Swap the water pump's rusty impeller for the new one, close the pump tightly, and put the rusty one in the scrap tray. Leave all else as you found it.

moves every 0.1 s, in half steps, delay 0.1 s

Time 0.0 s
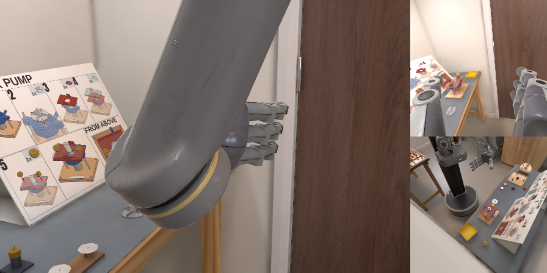C516 R504535400517507598596522482152t500408676i530590678m500590678r470590678e539443329

hold
Ri500503499r500503499
Ri500513494r500513494
Ri500520490r500520490
Ri500528483r500528483
Ri500521485r500521485
Ri500511491r500511491
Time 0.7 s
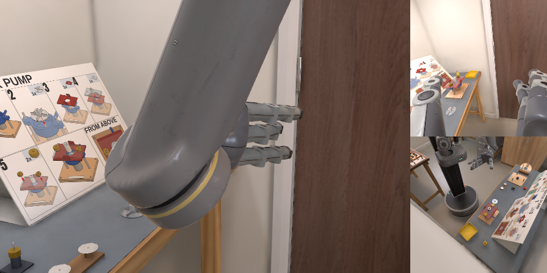C516 R504535400517507598596522482152t500407676i530616665m500590678r470616665e539443329

Ri500505496r500505496
hold
Ri500505496r500505496
R504502503499502504500i500505496r500505496
R507506507496504510500
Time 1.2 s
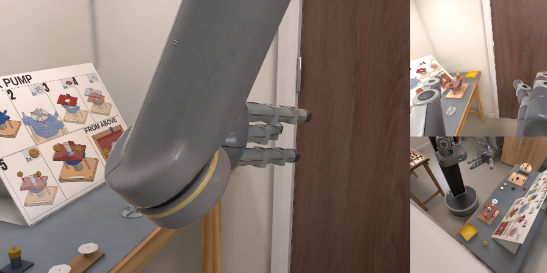C516 R504535400517507598596522482152t500407676i530622660m500590678r470622660e539443329

R514512514493510517500
R521516521490516527500i500502498r500502498
R527524524486520538500
R534530528482528548500
R538534528483536556500i500503497r500503497
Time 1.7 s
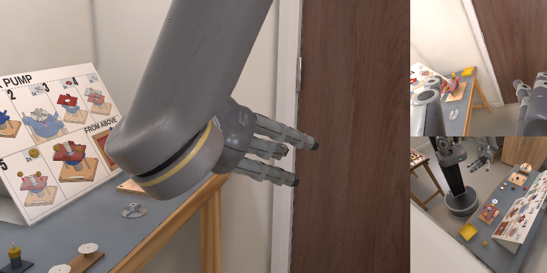C516 R510540405527521594584543467152t500407676i530622659m500590678r470622659e540440336

R537538524484542564500
R536540518484546566500
R530538513486550565500
R525534508488554563500
R518530503490554563500
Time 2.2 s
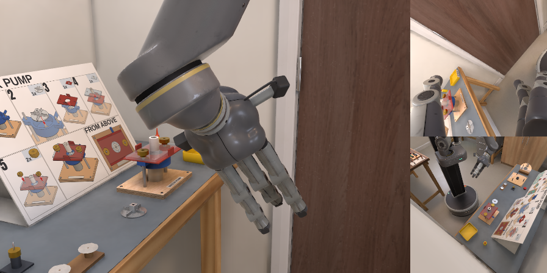C516 R520552409541556572517573434152t500407676i530622659m500590678r470622659e545431353

R512526500492556562500
R508524499493560560500
R500520500493560556500
R496514499496562554500
R490510498496564552500
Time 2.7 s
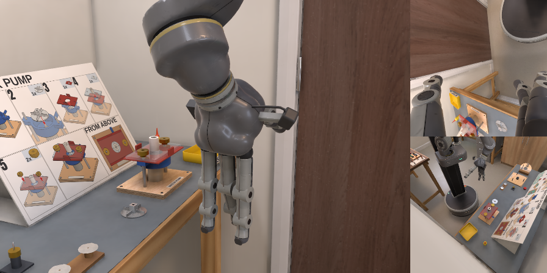C516 R521559409537579549448561441152t500407676i530622659m500590678r470622659e553426360

R486508500496564552500
R481502503496566550500
R479498507497568548500
R476494510495568546500
R474490512495568546500
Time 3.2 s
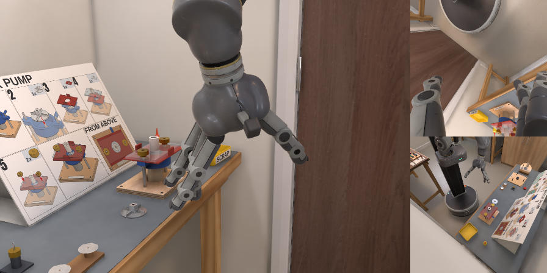C516 R516560409520594528403523491152t500407676i530622659m500590678r470622659e562421365

R471482518495568546500
R472478522493568543500
R472476526493570543500
R471472530493570543500
R474466536491570543500
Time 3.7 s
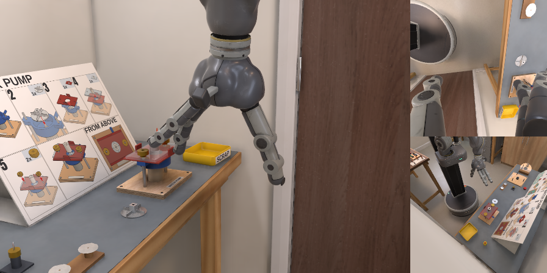C516 R507555415494598519418484555152t500407676i530622659m500590678r470622659e572418368

R477462541489570543500
R479462543490564539500
R483462542490560537500
R488466537493550531500
R493470533494540525500
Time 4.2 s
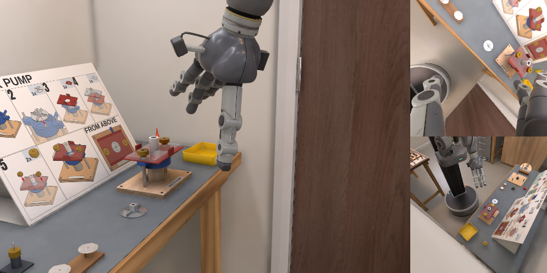C516 R501544427468592522480470593152t500407676i530622659m500590678r470622659e583415369

R494478525495530519500
R497486518498520514500
R501492508499510508500
R502496502
hold
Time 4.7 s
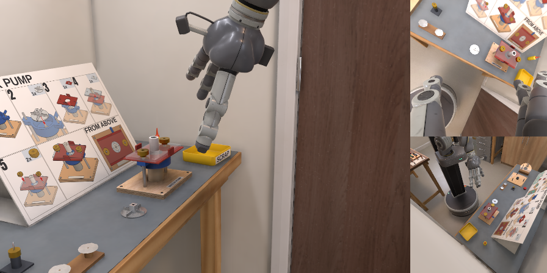C516 R500540431462589525499472596152t500407676i530622659m500590678r470622659e586414369

hold
B501500500
B509500500
B522500500
B536500500
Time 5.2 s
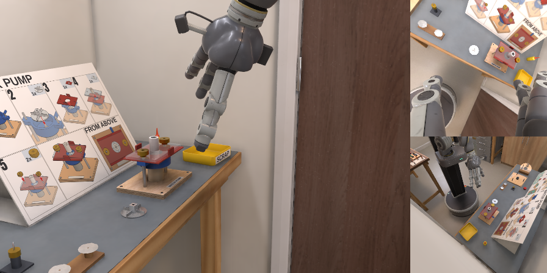C516 R499540432462589526499472596152t500407676i530622659m500590678r470622659e585414370

B547500500
B554500499
B558500499
B558500500
B553500500
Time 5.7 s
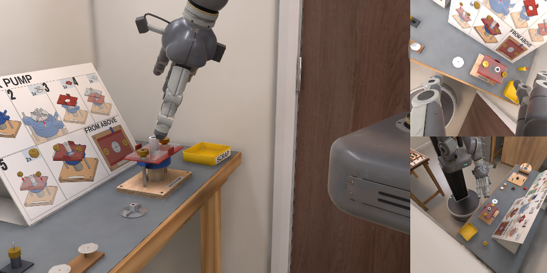C516 R479540453462589526499472596152t500407676i530622659m500590678r470622659e567414388

B545500500
B534500500
B520500500
hold
hold
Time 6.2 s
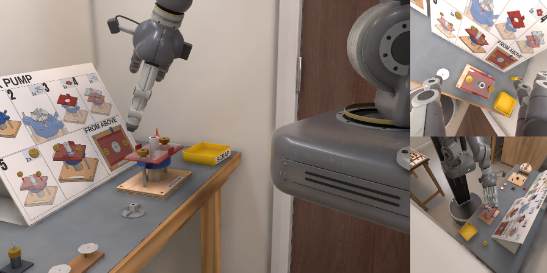C516 R465540466463589525499472596152t500407676i530622659m500590678r470622659e552414403

hold
hold
hold
hold
hold
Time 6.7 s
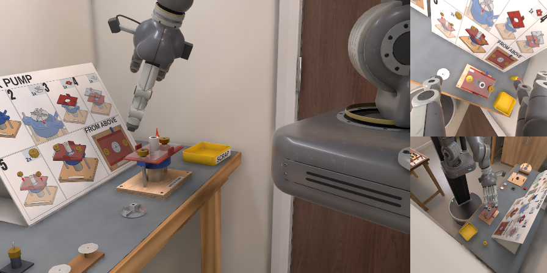C516 R466540466462589526499472596152t500407676i530622659m500590678r470622659e552414403

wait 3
Rt500508500i500503497m500492500r500503498
R500502500498500498500t500512500m500488500
R500506500497498495500t500511500m500489500
R500510502495498493500t500509499i500503497m500490499
R500512502493500491500t500508499m500489499
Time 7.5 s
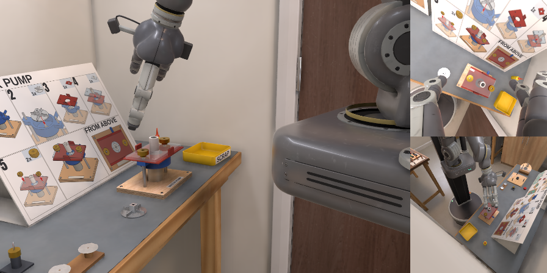C516 R466541466464590524498473596137t500418676i530622660m500579679r470624657e551414404

R498512502494500489500t500507500m500489500
R498512500494498489500t500506500m500488500
R500512502494498489500t500507500m500487500
R502514502493498491500t500508500m500488500
R498514502495498491500t500508499m500488500
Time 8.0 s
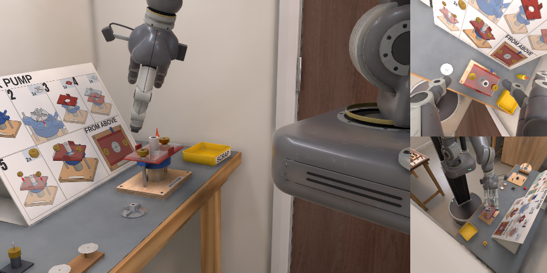C516 R466545466473595518494480598106t500429676i530621660m500559678r470625657e543416406

R498514500494500489500t500509499m500488500
R498512500494500489500t500509500m500488500
R500512502493498491500t500509500m500488500
R500512502493498491500t500510500m500488500
R500514502494498489500t500510500m500488500
